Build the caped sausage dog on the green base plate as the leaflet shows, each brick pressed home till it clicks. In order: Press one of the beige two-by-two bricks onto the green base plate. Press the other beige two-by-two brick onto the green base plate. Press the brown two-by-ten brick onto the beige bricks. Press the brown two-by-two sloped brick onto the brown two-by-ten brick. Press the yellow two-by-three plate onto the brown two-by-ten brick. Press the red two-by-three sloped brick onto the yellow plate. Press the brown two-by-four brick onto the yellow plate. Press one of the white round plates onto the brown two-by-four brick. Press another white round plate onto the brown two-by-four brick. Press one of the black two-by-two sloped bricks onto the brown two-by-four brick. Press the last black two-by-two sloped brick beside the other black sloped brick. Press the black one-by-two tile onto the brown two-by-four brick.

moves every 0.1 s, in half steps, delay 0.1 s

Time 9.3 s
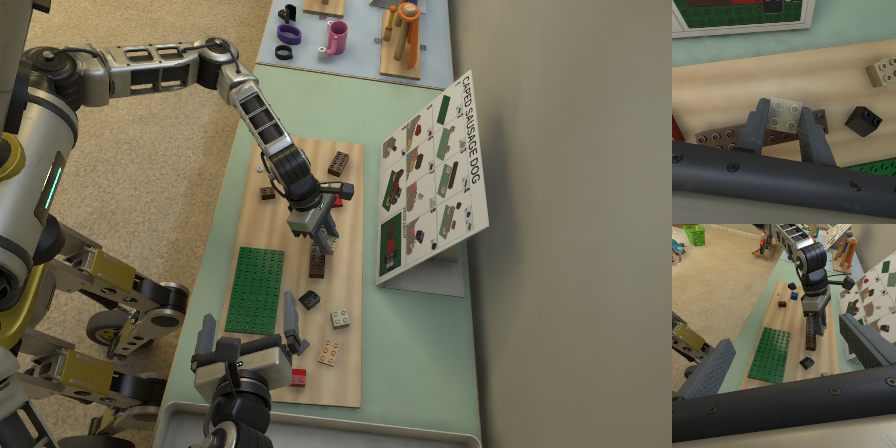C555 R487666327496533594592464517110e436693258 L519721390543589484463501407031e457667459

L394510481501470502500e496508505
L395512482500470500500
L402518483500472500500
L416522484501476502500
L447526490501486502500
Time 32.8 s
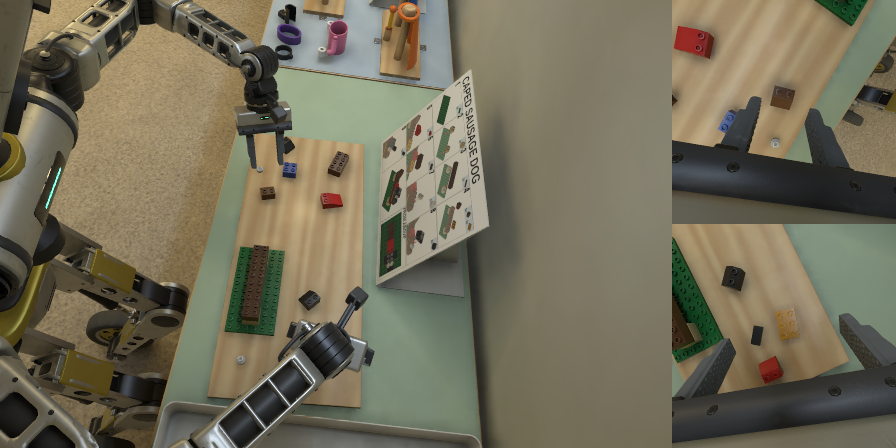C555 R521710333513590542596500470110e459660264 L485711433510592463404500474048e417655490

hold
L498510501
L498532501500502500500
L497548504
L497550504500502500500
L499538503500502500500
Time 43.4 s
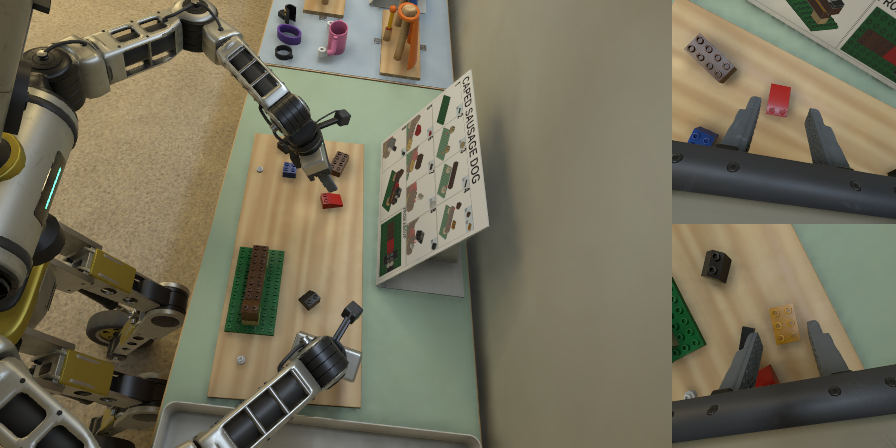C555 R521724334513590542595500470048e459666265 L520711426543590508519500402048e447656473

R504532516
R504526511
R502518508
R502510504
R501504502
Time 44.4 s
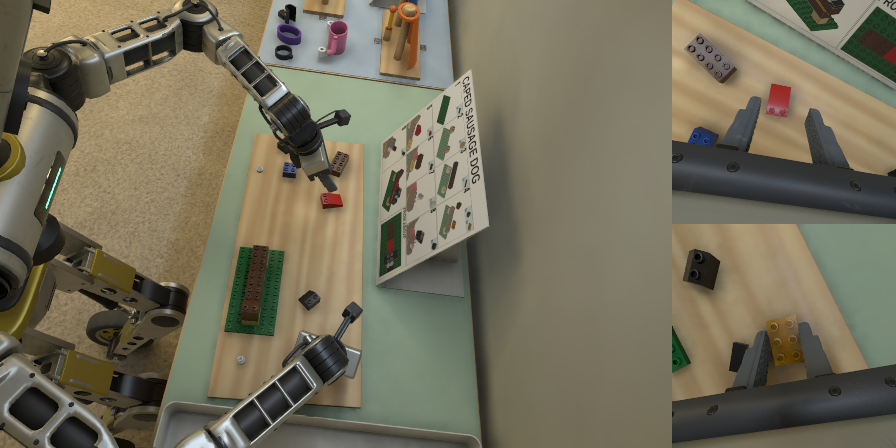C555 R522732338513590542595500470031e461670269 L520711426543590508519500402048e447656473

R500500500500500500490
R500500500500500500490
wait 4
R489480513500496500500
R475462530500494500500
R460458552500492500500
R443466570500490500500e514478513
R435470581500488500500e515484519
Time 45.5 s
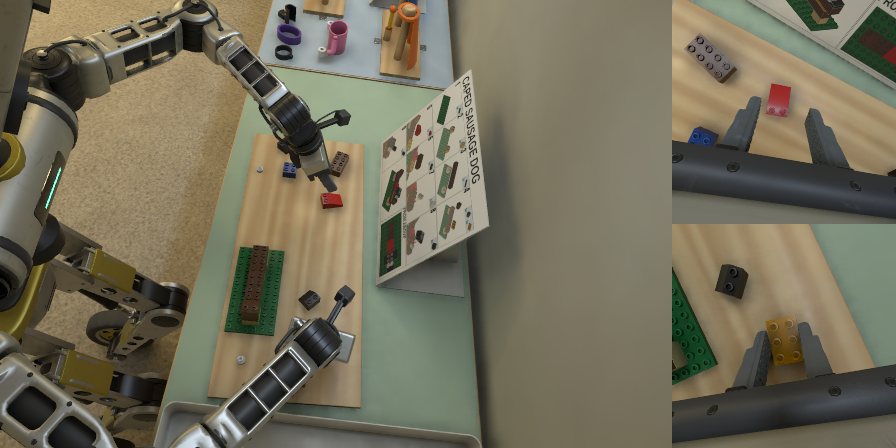C555 R517726344512590542596500474031e461668269 L520711426543590508519500402048e447656473

R433472582501488502500e517490527
R433472582501488502500
R433472582500488500500
R433472582500488500500
R435476581500488500500
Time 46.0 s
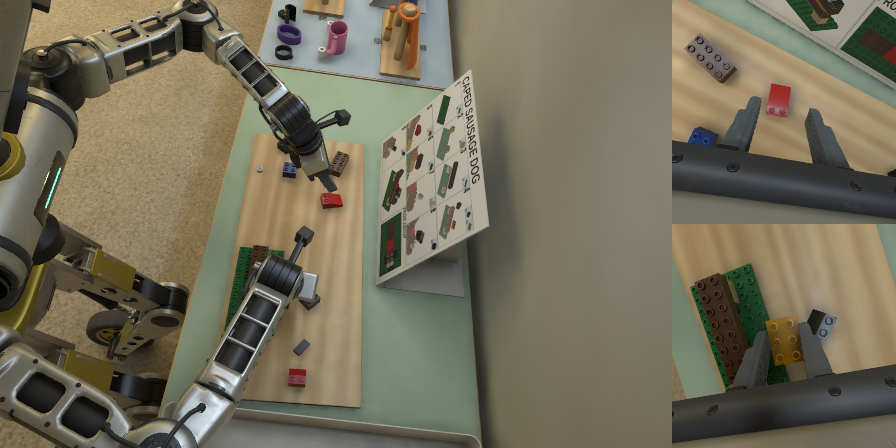C555 R499718367507590543599500484031e466664277 L520711426543590508519500402048e447656473

R442492573500488500500
R454510557500490500500
R472522531501492502500
R490526510
R500518500
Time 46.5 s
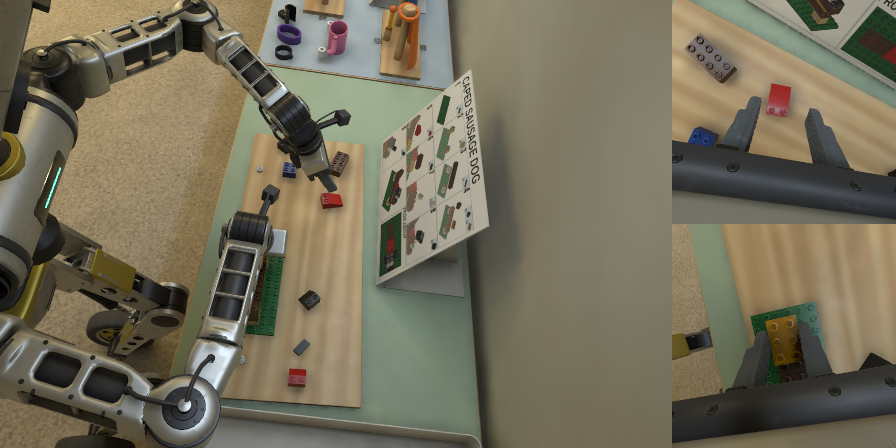C555 R485718384502590543600500494031e470665289 L520711426543590508519500402048e447656473

hold
hold
hold
R500502500
R500506500
R500512500
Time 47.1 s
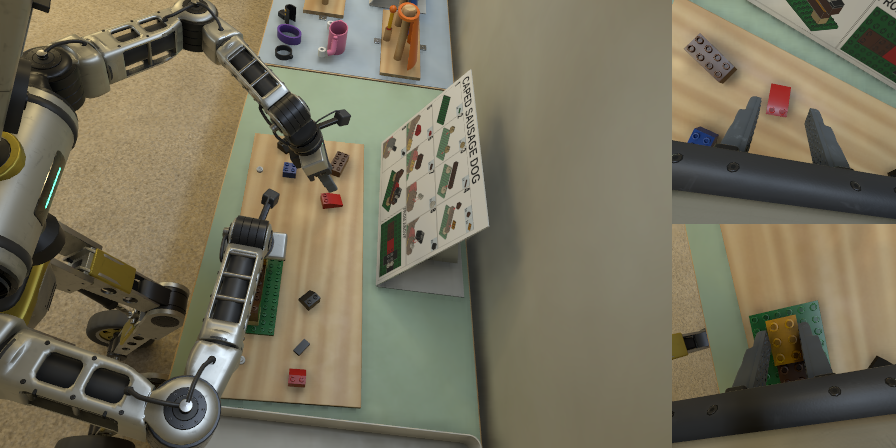C555 R485720384502590544600500495031e470666289 L520711426543590508519500402048e447656473

R500516500
R500524500 L500502500
R500530500497500499500
R500528500
R500524500496500502500
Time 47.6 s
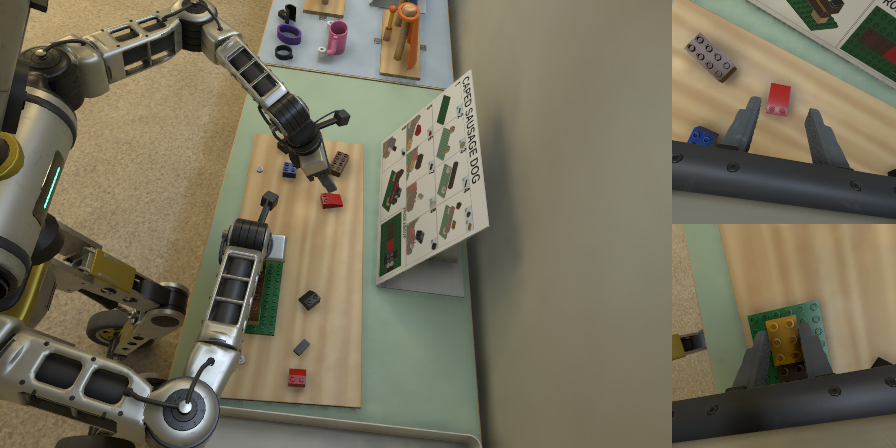C555 R485721384503590544600499495031e470667289 L520711426543590508519500402048e447656473

R500514500
R500502500498500501500
R500500500
hold
hold
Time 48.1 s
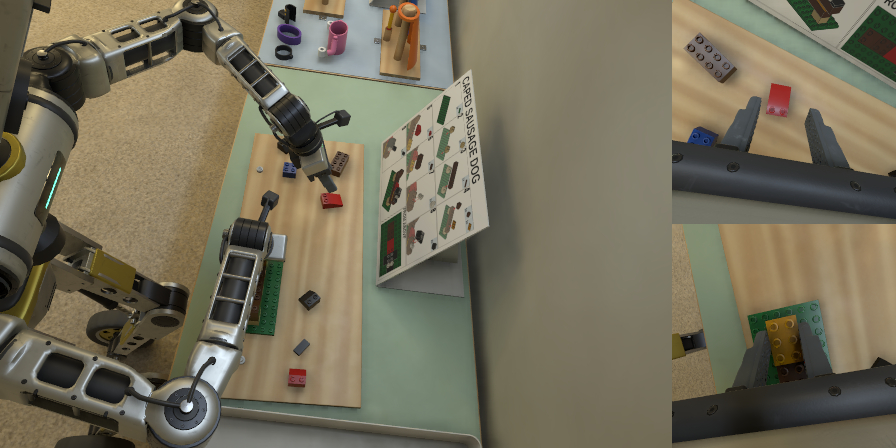C555 R485721384502590544600500495031e470667289 L520712426543590508519500402048e447656474

hold
R500500500500500500512
hold
hold
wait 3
R499490498500508500500 L500524500500498500500
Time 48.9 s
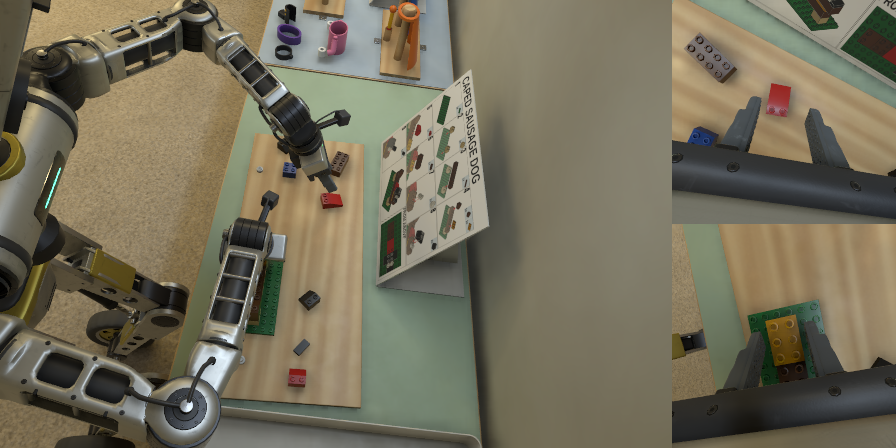C555 R485721384502590544600500495043e470667289 L520711426543590508519500402048e447656473

R500482496500516500500 L499546503500496500500
R501480486498524501500 L497552504
R503482476498532501483 L496546502500498500500
R499482464500534500500e493482467 L498528501
R496484455498536501500
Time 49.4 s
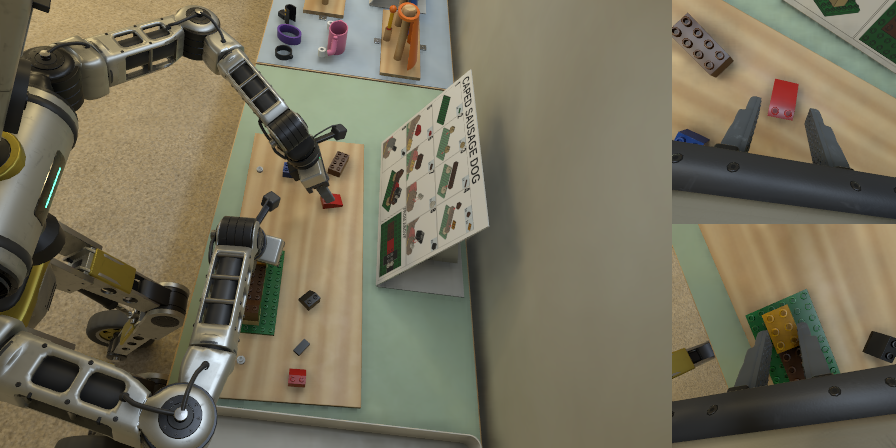C555 R485717380511590542596500474026e470664286 L519723427542590509522500402048e447660473

R497486449498536501500
R496490447498536501500
R495492448498536501500
R496492452498534501500
R497492454498534501500
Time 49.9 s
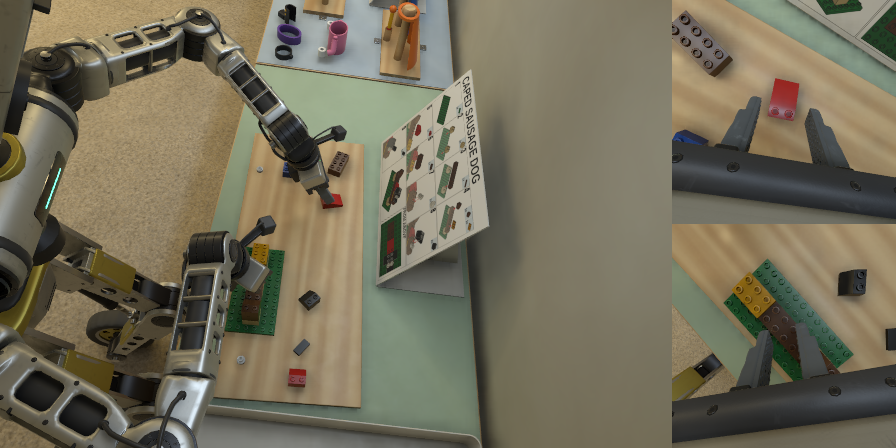C555 R484713366524591535582500443026e466661276 L520723427542590509522500402048e447661473

R496492452498536501500
R494492451498536501500
R495492453498536501500
R496492452499536503500
R496492452499536503500e486490478
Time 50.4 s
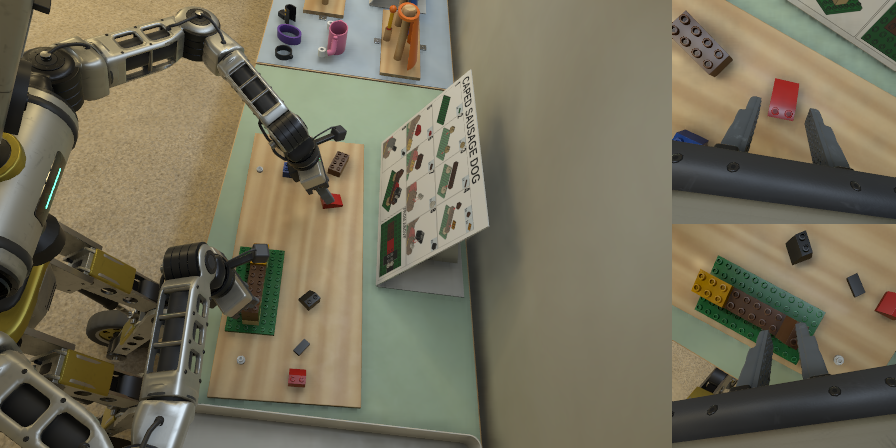C555 R483711352533591524558500418026e462661268 L520723427543590509522500402048e447661473

R494492451498534501500e486488478
R494490451498534501500
R494492451499536503500
R494492451499536503500
R493492449498534501500
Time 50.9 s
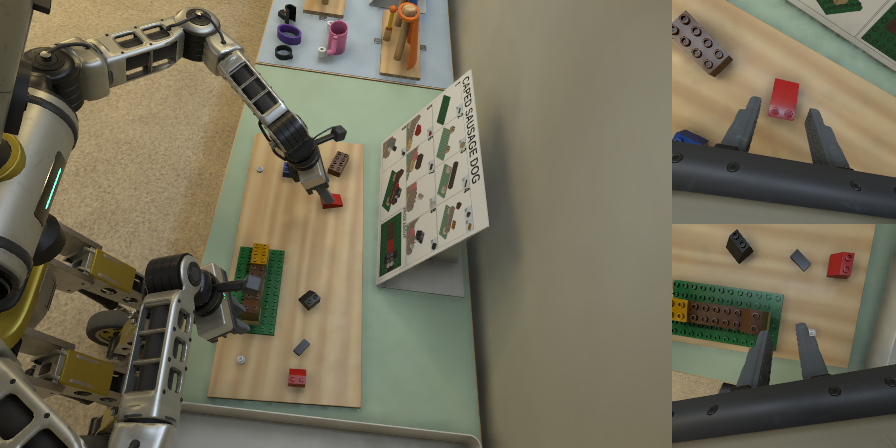C555 R481708339538592511527501404026e457659261 L520723427542590509522500402048e447661473

R494492447498536501500
R493494445499536503500
R493498449499536503500
R494502460498534501500
R496508472498532501500
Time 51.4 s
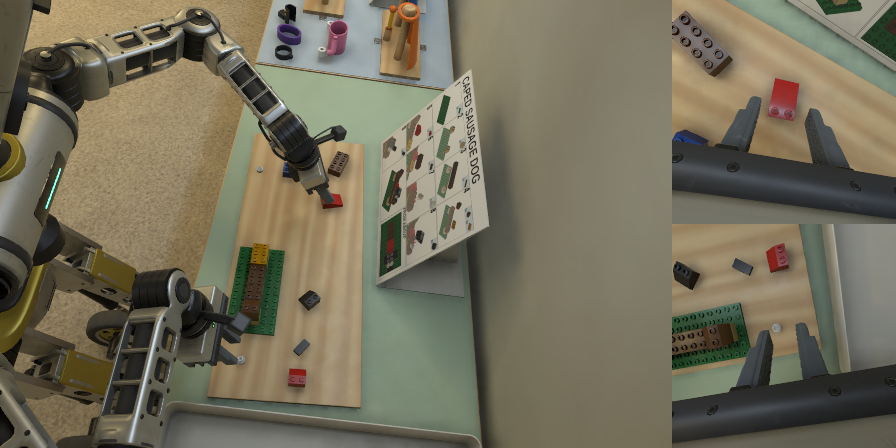C555 R479707325538592497493500400026e451658254 L520723427543590509522500402048e447661473

R498514483501526502500e500498500
R499516494501516502500e504502507
R499510498500508500500
hold
hold
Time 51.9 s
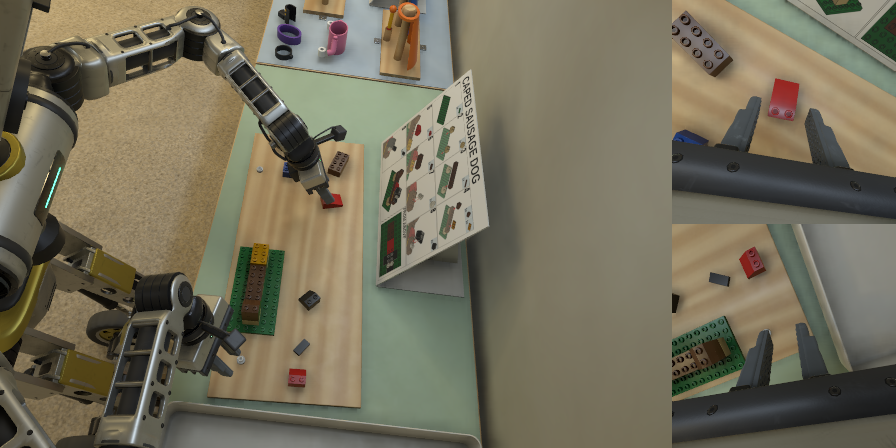C555 R479710321536593491476500403026e451659254 L520723427542590509522500402048e447661473

R500500500
L502502499
L507514501
L513526502
L516532505
L516532505
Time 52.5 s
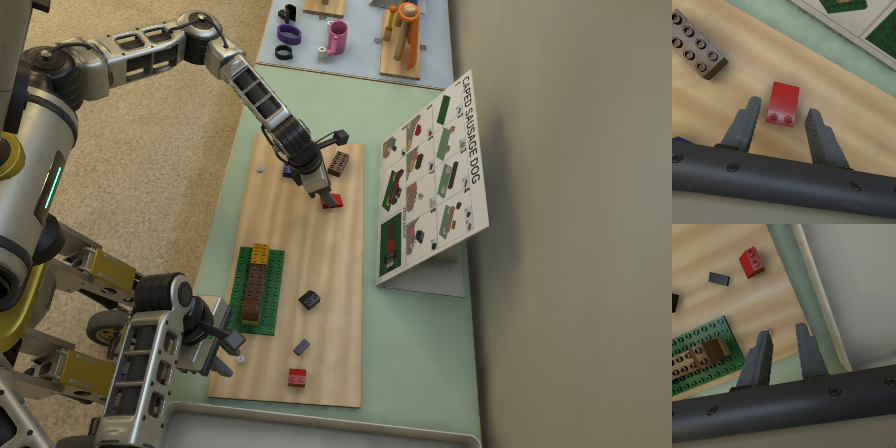C555 R479710321536593491476500403026e451659254 L521727427542590509522500402048e448662472

L513528502
L508520502
hold
L502504499
L502502499500500500460
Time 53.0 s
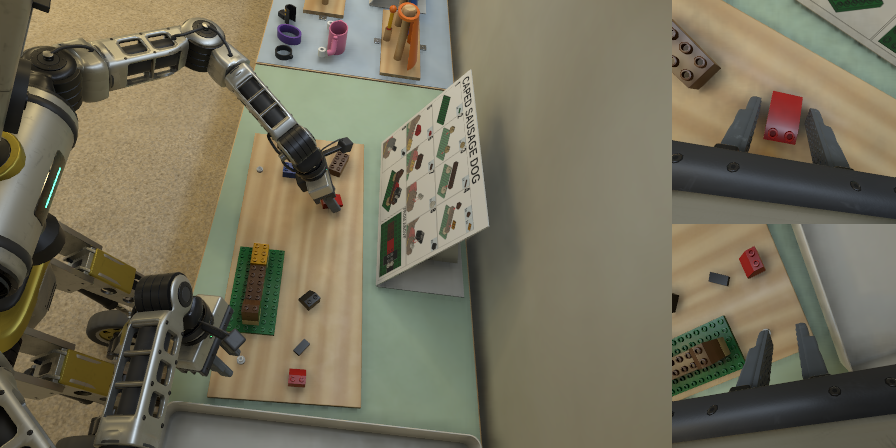C555 R479710321536593491476500403026e451659254 L524732428542590509522500402048e449665470

L500500500500500500460
L500500500500500500460
L500500500502500499490
L500500500500500500490
L500500500500500500490
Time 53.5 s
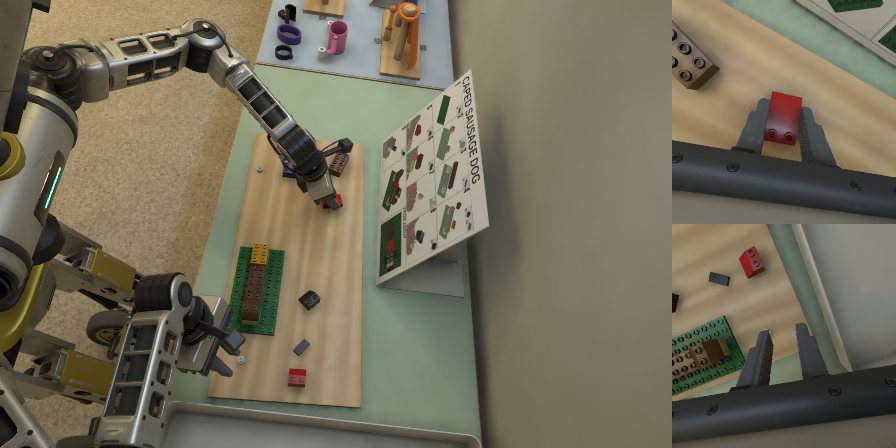C555 R479710321536593491476500403026e451659254 L524732427543590510522500402031e449665470

hold
hold
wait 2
L499486498500506500500
L497472495500514500500
L494468489500524500500
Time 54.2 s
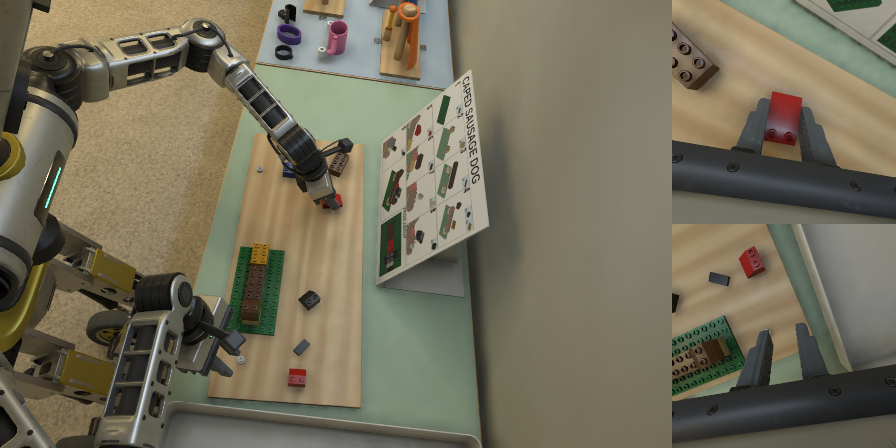C555 R479710321536593491476500403026e451659254 L524731427543590509520500402031e449665470

L489472481500530500500e490480515
L483476468500534500500e492484511
L476478461500536500500e493490508
L472482454498536501500e493488508
L470486450498536501500
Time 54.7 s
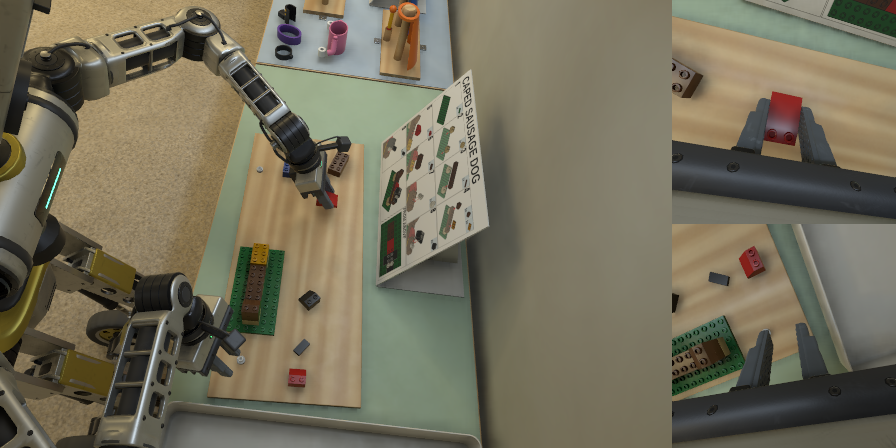C555 R479710321536593491476500403026e451659254 L520724421544590497491501400031e447661473

L470490450500536500500
L469492451500536500500
L469490451500536500500
L470490453498536501500
L470490453498536501500
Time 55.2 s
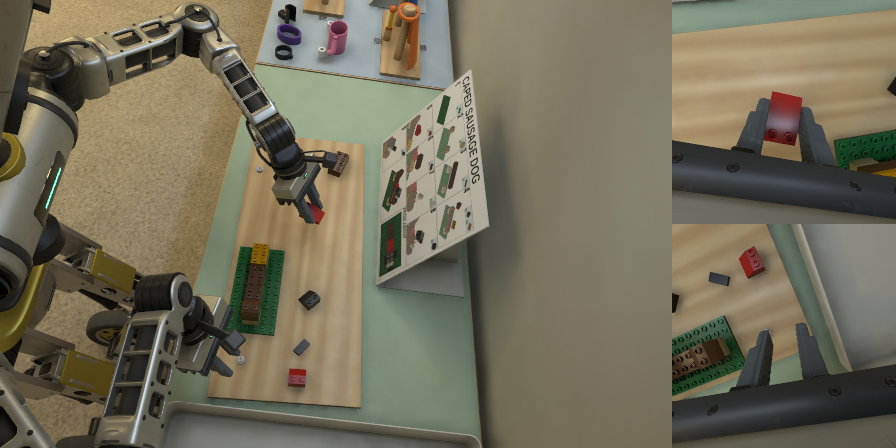C555 R479710321536593491476500403026e451659254 L512721407540590482458500409031e446659473

L470490453500536500500
L469488451500536500500
L470490453500536500500
L468490454500536500500
L468490454500536500500
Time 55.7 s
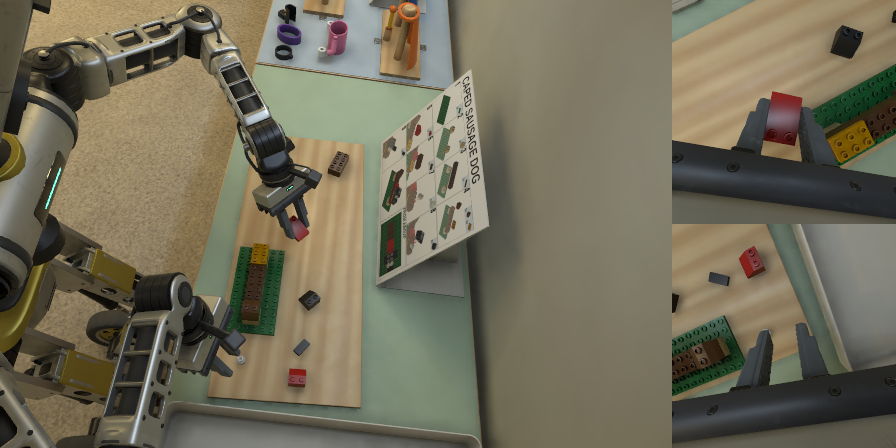C555 R479710321536593491476500403026e451659254 L503718394531590469429500429031e448659472

L468490454500536500500
L468492454498536501500e517492481
L468492454498536501500
L466490455500536500500
L465492453500536500500
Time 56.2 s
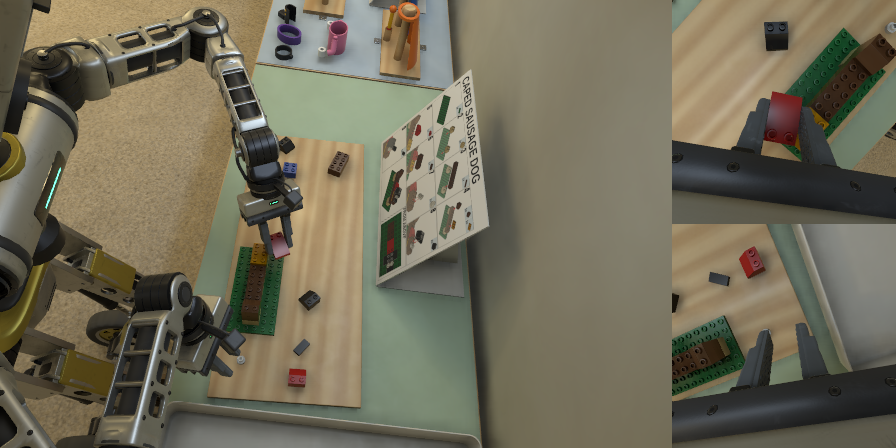C555 R479710321536593491476500403026e451659255 L494715381519590460409500458031e453657467

L467494452500536500500
L471502459501536502500
L477510470501536502500
L483516482500532500500
L490518490499526498500
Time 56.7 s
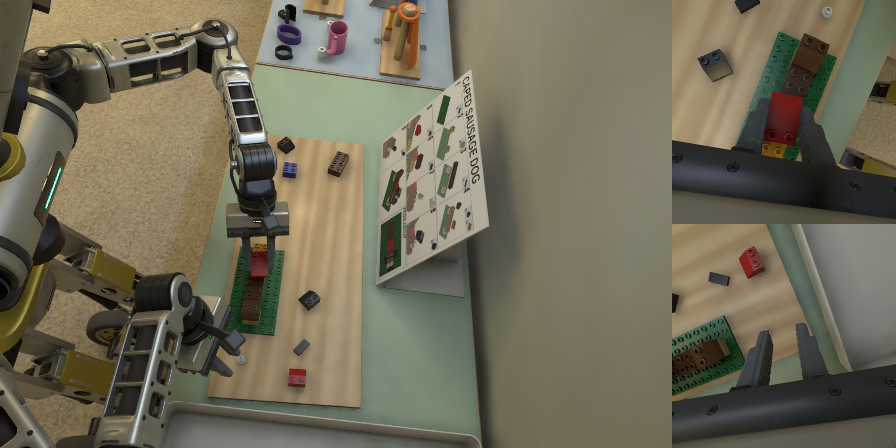C555 R479710321536593491476500403026e451659255 L486715370504590457400500491031e458659460

L495520496500516500500
L499520498
L500514500500502500500
hold
hold
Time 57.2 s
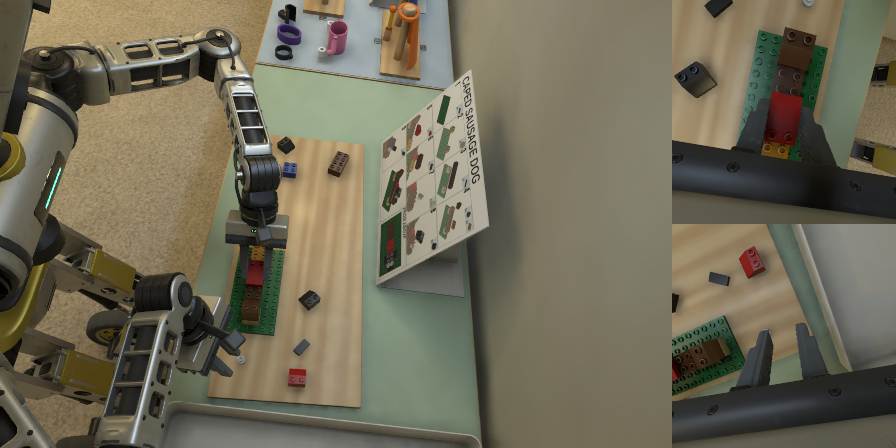C555 R479710321536593491476500403026e451659255 L484720368498590456400500505031e459662458

hold
L502500504
L503500505
hold
hold
L498502501
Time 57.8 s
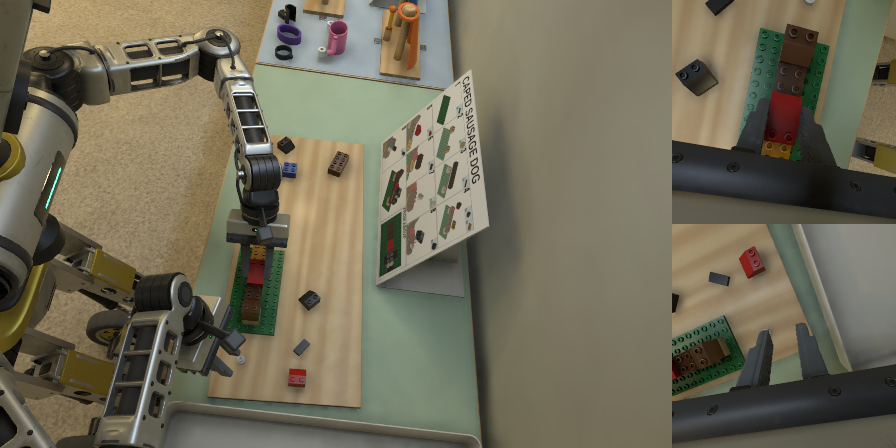C555 R479710321536593491476500403026e451659254 L485720369498590456400500505031e458662459

L498506501
L500512500
L500516500
L500524500503500501500
L500530500
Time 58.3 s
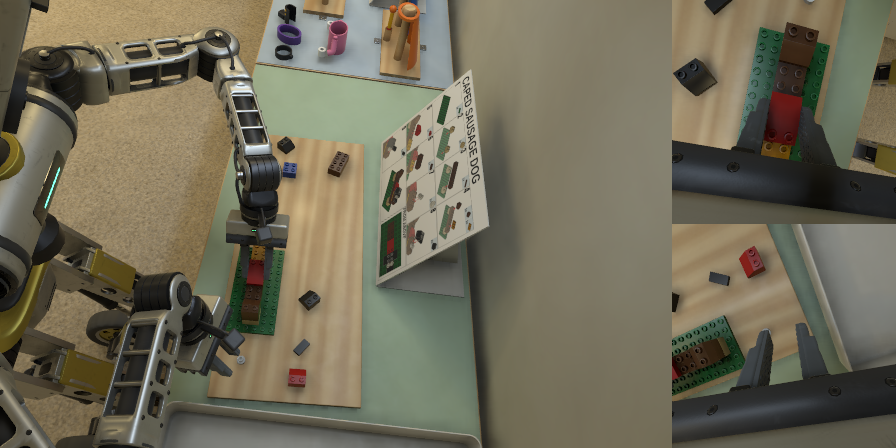C555 R478710321536593491476500403026e451659255 L484721369498590456400500505031e458662459

L500526500503500501500
L500524500
L500514500
L500504500500500500500
L500500500
hold
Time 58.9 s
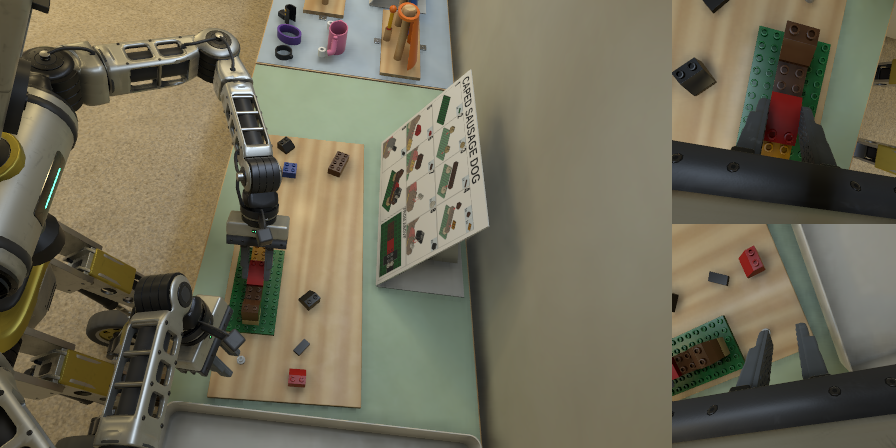C555 R479710321536593491476500403026e451659254 L484721369498590456400500505031e458663459

hold
L500500500500500500512
hold
hold
hold
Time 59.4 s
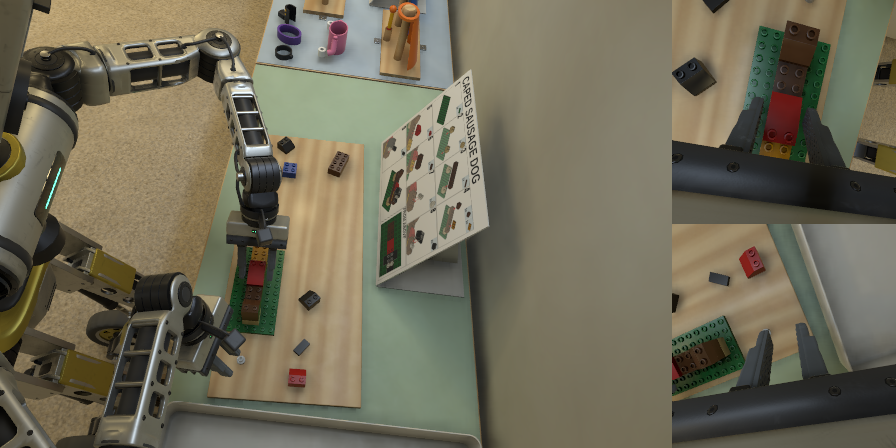C555 R479710321536593491476500403026e451659254 L484721369498590456400500505043e458663459

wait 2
L501484502500496500500
L503466501500488500500
L505464504500478500500
L508472510500468500505e496476509
L513478516500464500500
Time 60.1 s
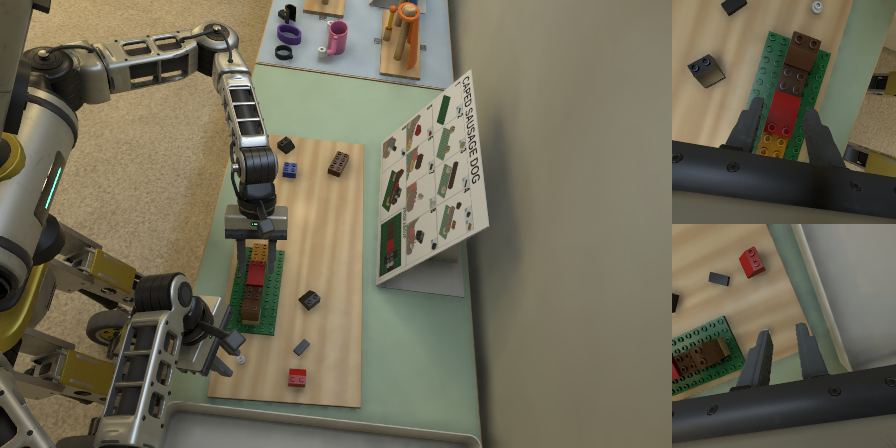C555 R479710321536593491476500403026e451659254 L485715370503590457400500493046e458660460

L516482521500462500500
L518488529500462500500
L521494534500462500500
L523500538500462500500
L524504539500464500500
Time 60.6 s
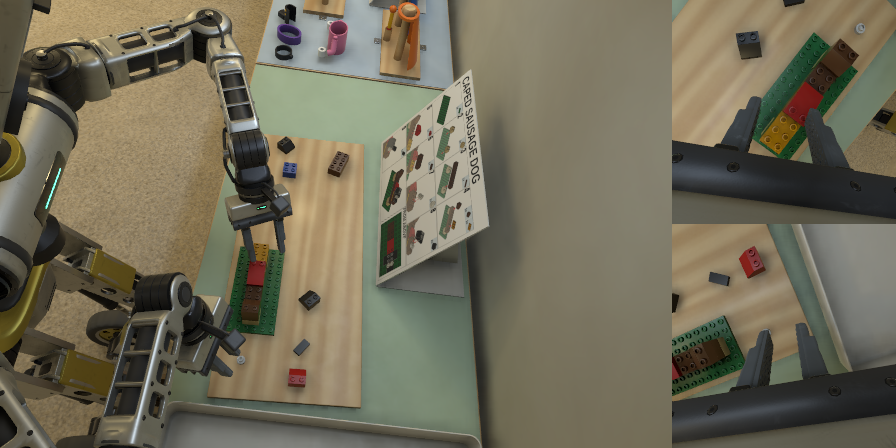C555 R479710321536593491476500403026e451659254 L490711377519590460410500457048e454656465

L523506542500464500500
L524508544500462500500
L523508542500462500500
L523506542500464500500
L524506544500464500500
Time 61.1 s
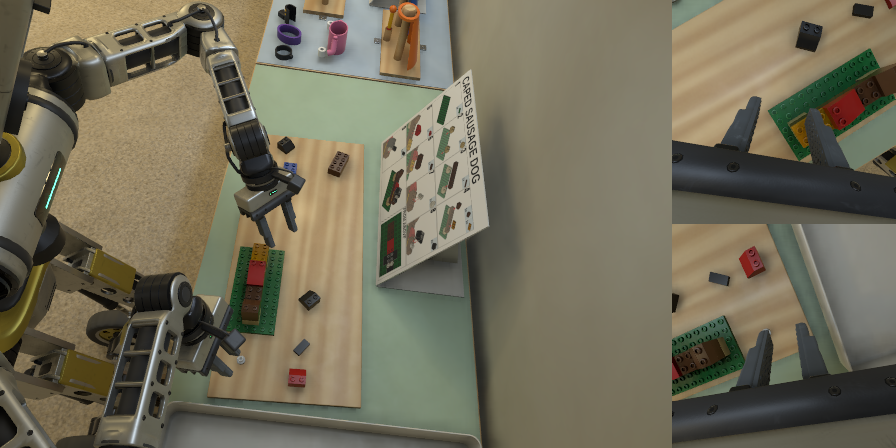C555 R479710321536593491476500403026e451659254 L497713389531590469430500428048e450657470

L523506542500462500500
L523508542502462499500e491496512
L522508545501462497500
L521506543499462498500
L521506543500464500500
